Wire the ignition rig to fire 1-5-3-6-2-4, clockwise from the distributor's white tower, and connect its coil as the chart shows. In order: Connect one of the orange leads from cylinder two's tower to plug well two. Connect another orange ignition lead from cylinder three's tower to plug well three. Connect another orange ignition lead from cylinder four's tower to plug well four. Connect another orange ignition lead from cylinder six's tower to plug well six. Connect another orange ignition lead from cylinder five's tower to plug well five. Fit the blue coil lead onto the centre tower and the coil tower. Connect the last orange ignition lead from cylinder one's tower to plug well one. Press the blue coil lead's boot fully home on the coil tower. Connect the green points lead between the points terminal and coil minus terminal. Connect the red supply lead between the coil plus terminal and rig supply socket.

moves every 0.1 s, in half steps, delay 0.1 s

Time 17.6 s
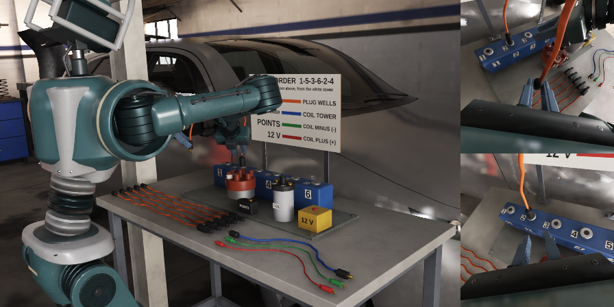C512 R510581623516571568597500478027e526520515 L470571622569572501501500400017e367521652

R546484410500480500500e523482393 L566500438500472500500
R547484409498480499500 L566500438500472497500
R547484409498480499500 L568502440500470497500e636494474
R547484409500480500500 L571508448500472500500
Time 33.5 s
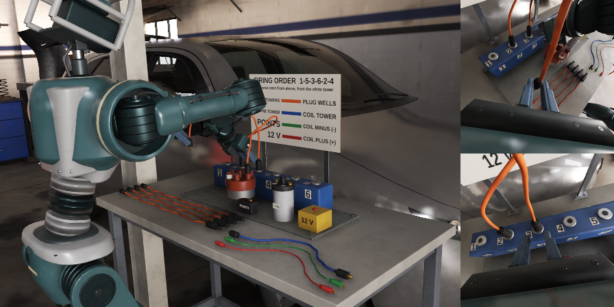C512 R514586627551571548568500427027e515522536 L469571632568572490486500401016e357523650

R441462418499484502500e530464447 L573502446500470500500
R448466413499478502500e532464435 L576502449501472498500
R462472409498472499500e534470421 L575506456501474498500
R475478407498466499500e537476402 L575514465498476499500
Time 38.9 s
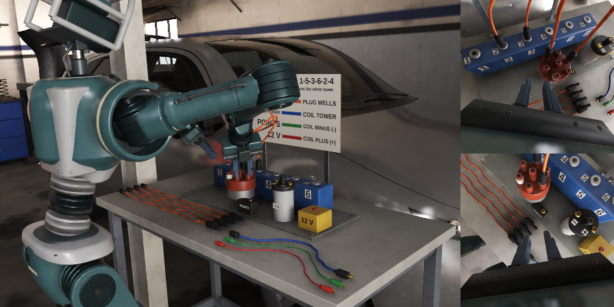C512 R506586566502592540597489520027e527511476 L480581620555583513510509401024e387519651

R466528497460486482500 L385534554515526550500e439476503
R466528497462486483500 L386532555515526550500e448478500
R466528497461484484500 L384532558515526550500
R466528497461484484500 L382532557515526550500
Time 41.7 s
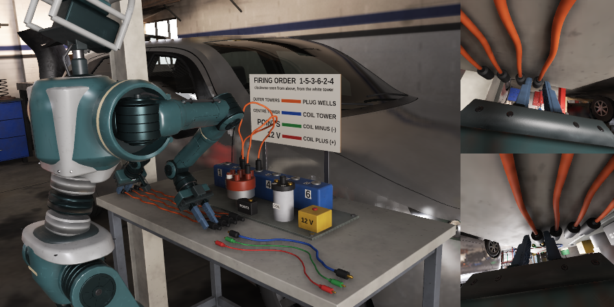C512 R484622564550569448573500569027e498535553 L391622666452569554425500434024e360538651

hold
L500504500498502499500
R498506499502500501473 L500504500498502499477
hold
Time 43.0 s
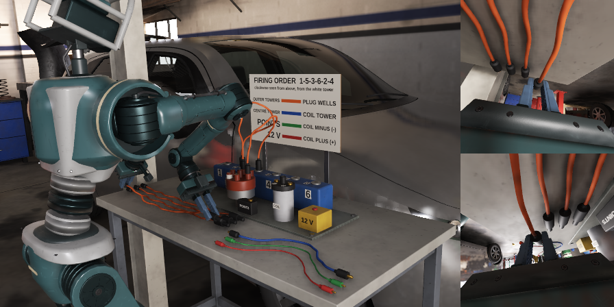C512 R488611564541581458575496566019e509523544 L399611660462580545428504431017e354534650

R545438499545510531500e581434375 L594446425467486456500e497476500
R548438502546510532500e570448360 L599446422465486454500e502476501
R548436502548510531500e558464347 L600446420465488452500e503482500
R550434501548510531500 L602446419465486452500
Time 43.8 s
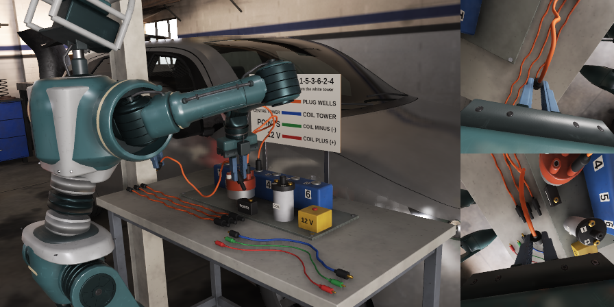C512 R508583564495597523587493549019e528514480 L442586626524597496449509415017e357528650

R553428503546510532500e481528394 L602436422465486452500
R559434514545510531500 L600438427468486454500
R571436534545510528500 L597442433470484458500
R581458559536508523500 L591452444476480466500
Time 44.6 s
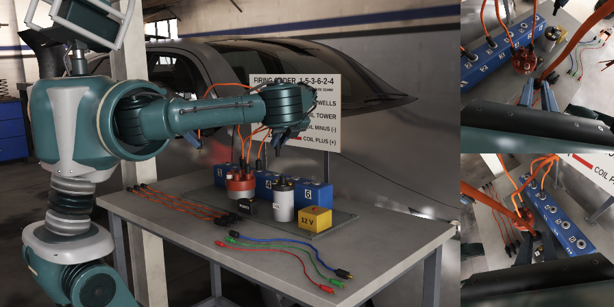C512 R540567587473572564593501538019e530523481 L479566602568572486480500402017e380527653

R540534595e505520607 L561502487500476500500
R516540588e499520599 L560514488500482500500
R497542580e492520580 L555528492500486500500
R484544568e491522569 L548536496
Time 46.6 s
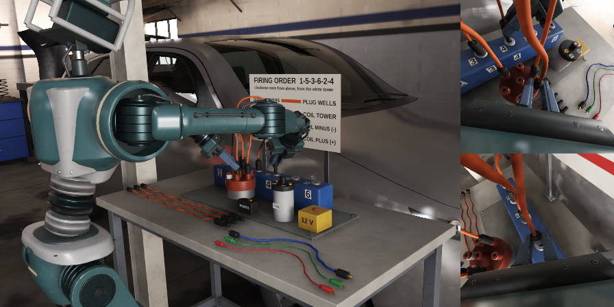C512 R538590623473570566593500538019e525538519 L506585599571570496496499400017e407540646

hold
hold
hold
hold
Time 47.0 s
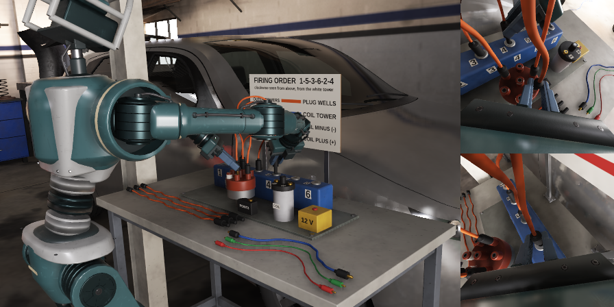C512 R538590623473569567593500538019e525538519 L506585599572570496496499400017e406540646

hold
hold
hold
hold
hold
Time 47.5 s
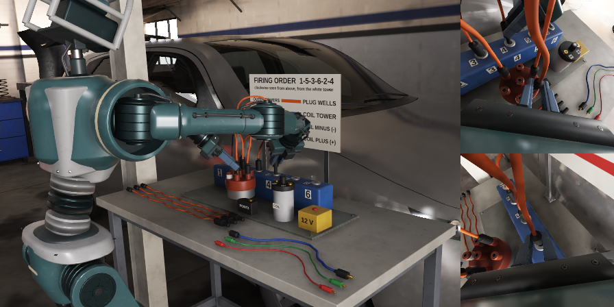C512 R538590623473570567593500538019e525538519 L506585599572570496496499400017e406540646

hold
R499506502 L500506500
R499490502 L500490500
R499484502 L497486500
R500488497 L496488499
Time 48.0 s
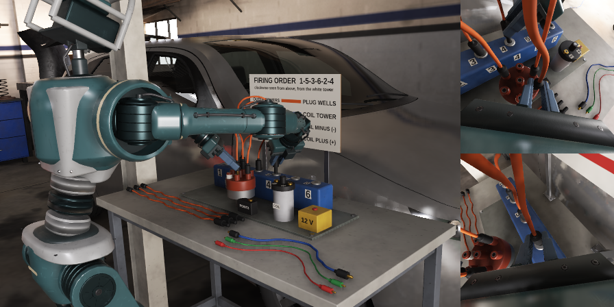C512 R538589623473571565593501538019e525537519 L506584599570572496496498400017e407538646

R501512496 L496510499
R501532498 L500528500
R500526500 L500524500
hold
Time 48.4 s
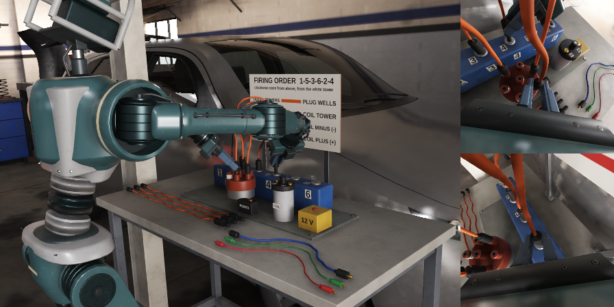C512 R538592622473571565593500538019e525539518 L505587600570571496496499400017e406540646

hold
hold
R500518500e498502506 L500512497
R500532500 L498520499
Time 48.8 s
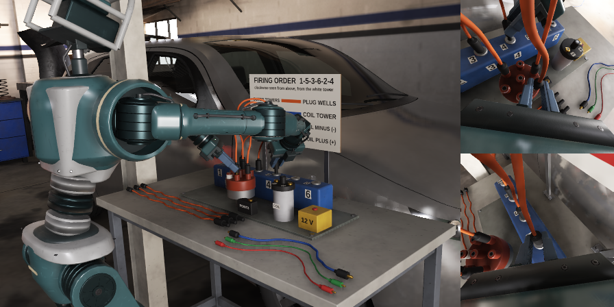C512 R538592622473571565593500538019e525539519 L505587600570571496496499400017e406540646

R500538500 L498526499
R499540502 L498532499
R499540502
R499524502
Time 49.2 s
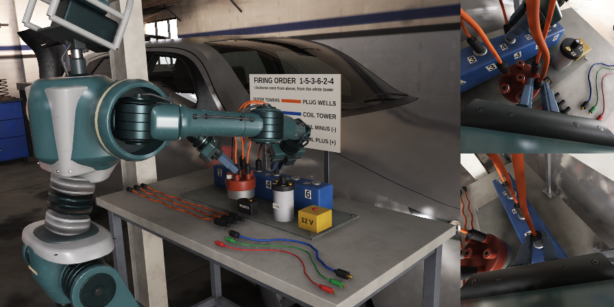C512 R538596622473570566593500538019e524541519 L505589600572570497496500400017e406542646

R500510500 L500510497
R500500500 L500498497
R500496500 L498496499
hold
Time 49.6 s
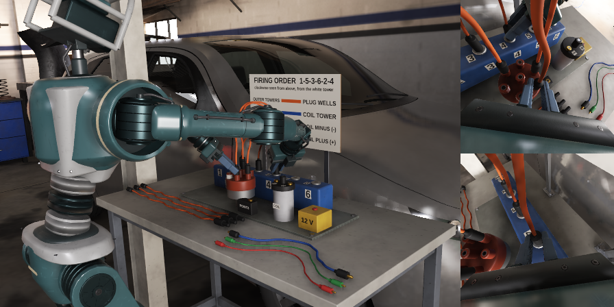C512 R538596622473571565593501538019e524541519 L505589600570571496496499400017e406541646

hold
hold
R500496500500500500510 L498496499500500500510
R500496500500500500508 L498496499500500500508
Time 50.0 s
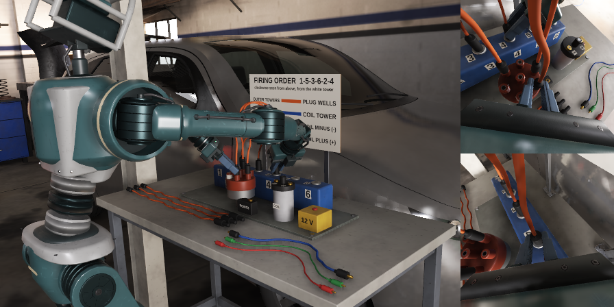C512 R538596622473571565593501538024e524540519 L505589599570571496496499400019e406541646

R498500499 L498496499
hold
R504494493 L492492501
R508480478 L475478502e480482511
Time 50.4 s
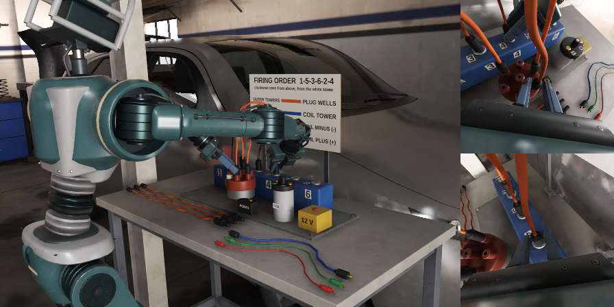C512 R538595622473571565593501538027e524540519 L504587599570572496496499400025e406541646

R517464456 L449464504e460472519
R526454433 L423454507500500503500
R516454411491498495500e524454417 L401466523505506512500
R491464394478496486500 L389496549513512527500
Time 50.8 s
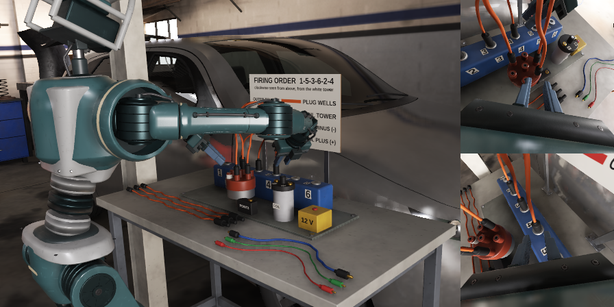C512 R542586608474573563592500538027e529533505 L489579602567574496494500400025e393534651

R466472386467492480500e508422417 L382520570520518541500
R450480386461490475500e499422431 L385532578522522548500
R441490391455490472500e492428454 L388538581522522551500
R435500401451490471500e489434480 L387538585524522552500
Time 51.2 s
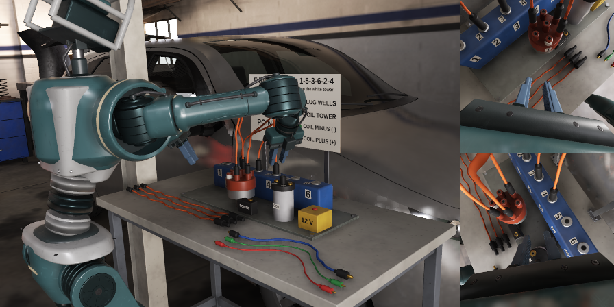C512 R532582583486591540590495544027e529517489 L464585618540592502478512403025e376526653

R432512420451490471500e487440512 L386536586524522552500
R430524440451490471500 L387534588525522551500
R429534460450490470500 L387534588525522551500
R429544481451490468500 L389532586524522552500
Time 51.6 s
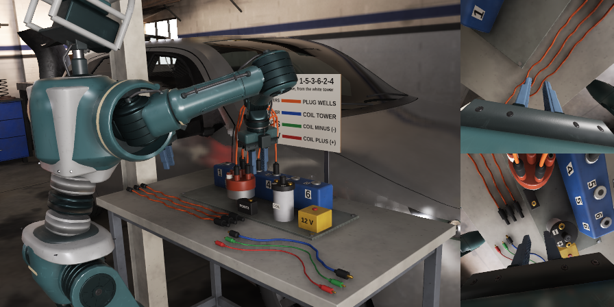C512 R517586570505600505585493553027e526506498 L439592636506599516457517411025e366525652

R424550493451490468500 L386530589524522552500e476498495
R423550497452490469500e445498653 L388528591525522551500e473498498
R425548498451490471500e431514654 L389526589525522551500e474504496
R426546500454490471500e418534644 L390526588525522551500e477508499
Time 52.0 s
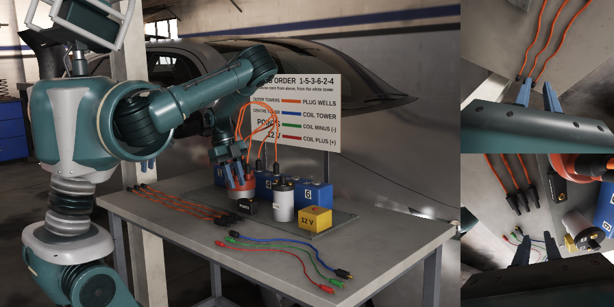C512 R501596569529591470579495561027e515505530 L415599656474590535438512423025e360525651

R433554498457490473500e416556625 L401534581525520548500
R448562500463492476500e425578599 L417546569522518542500
R467562501473494482500e452588562 L444552547515514531500
R486552498482496490500e471570533 L472550523510510519500e517532502
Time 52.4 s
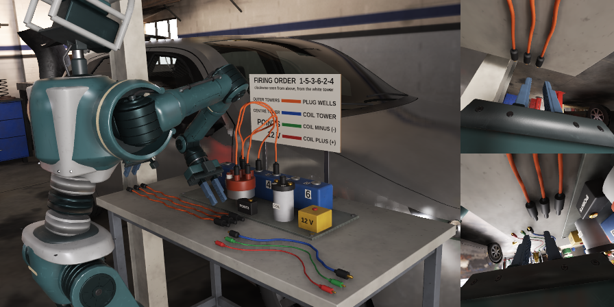C512 R490609569547572449574499567027e500521552 L397608670455573552426502433025e359529651

R497532497493498496500e488538514 L492534506505504510500e513530503
R500514500498498499500 L497516500
R500504500
hold
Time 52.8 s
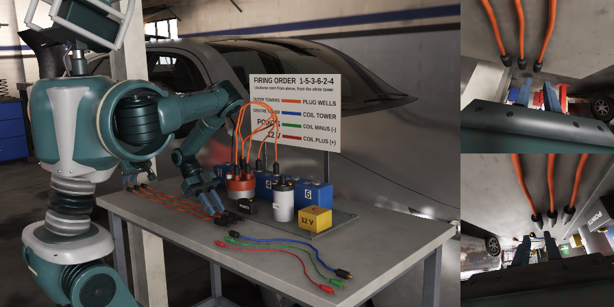C512 R489613568549569447573500568027e498526553 L396612671453570554425500434025e361533651

hold
R505516504e505520497 L505518504500498500500
R506534505500498500500e508542494 L506534505e510510503
R506540502e504542495 L505538504502498501500e526514504
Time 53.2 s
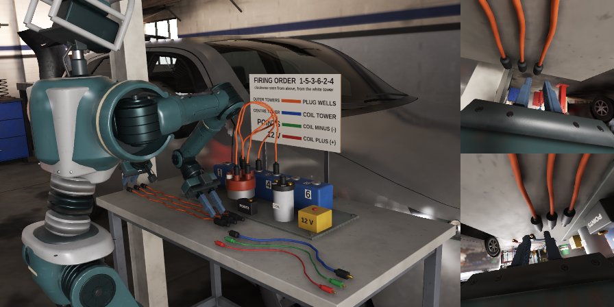C512 R490617569549569448573500568027e499531553 L397616671452570553426500433025e363534652

R503534500 L502534501e521512503
R500526500 L500526500
R499518502 L500516500
L502508501
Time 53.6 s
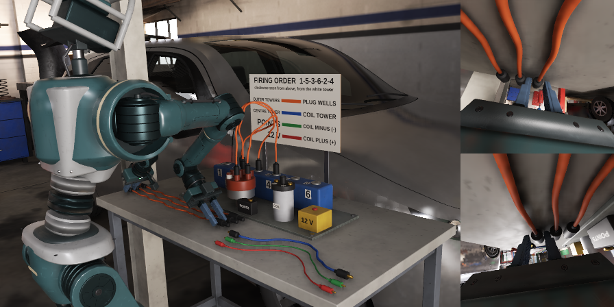C512 R490622569550569448573500569027e498536553 L397622672451569554426500433024e366537652

L500504500
R500506500
R500506500502500501473 L500504500498500499476
hold
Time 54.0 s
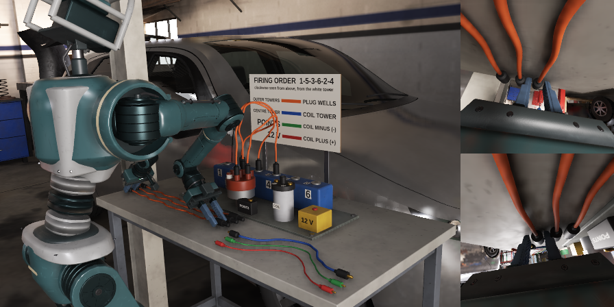C512 R490622569550569448573500569027e498536553 L397622672452569554426501433023e366537652

hold
hold
R502506501
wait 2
R503484500503500503500 L501482496496498499500
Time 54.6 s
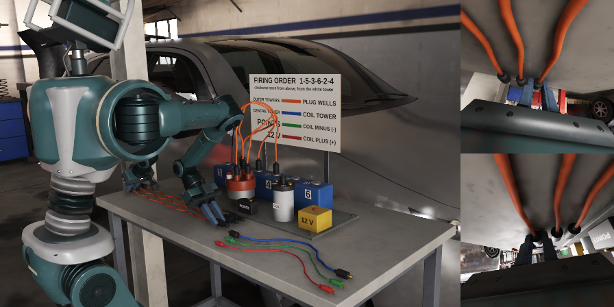C512 R490622569550569448573500569019e498536553 L398622672452569554426501433017e366537652

R506462500509502505500 L508460488494496492500
R518444497522508511500 L536444468490490478500
R529436494534512519500 L561442444485484466500
R539438491541512522500e579424405 L583446429480482456500
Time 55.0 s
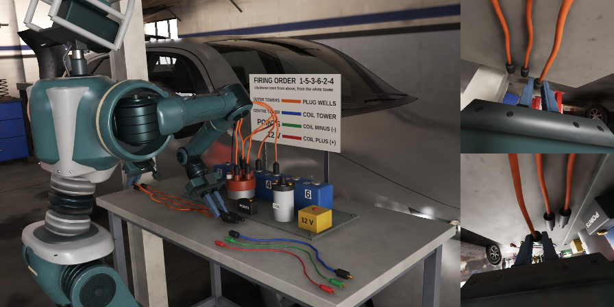C512 R494612568541581457576496565019e509524544 L405611665460580545431507428017e361532651

R543442493546514524500e575434388 L593452419476480451500
R543444493546514526500e568450372 L594454415475478449500
R545444494546514526500 L597452415475476449500
R545442494547514525500 L599450416475478449500
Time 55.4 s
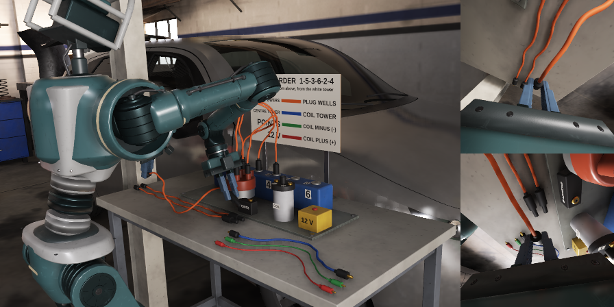C512 R503599567521597486584490554019e524513516 L425600647488596525448516416017e361529651

R546440492547516525500 L600448417475478447500
R546440492547514525500 L600448417475478447500e513490500
R543440493546514524500 L597448418475478449500e519490503
R545438494546514526500 L600444417476478448500e523498504
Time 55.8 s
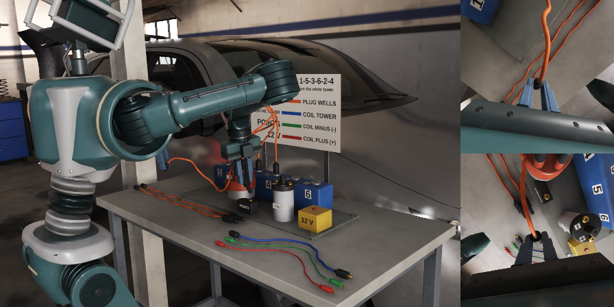C512 R513586565503598520591489540019e529514484 L447589629523597508469516406017e364527652

R548436494546514526500 L599444419475478447500e530502502
R552438495547514525500 L599444422476478448500
R559438498546514524500 L601446426478478449500
R580450508541512522500 L599462440483476459500
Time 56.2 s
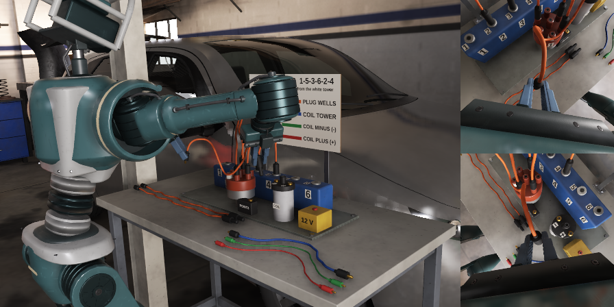C512 R524572564489584553596495527019e524521461 L468576612558582500490506401017e374529653

R601466524534510519500 L598478457488474471500
R613490537522508511500e514510530 L592496476494474482500
R612510544510504503500e523504559 L583508492498476490500
R600524549504502501500e527510579 L577516503500478497500
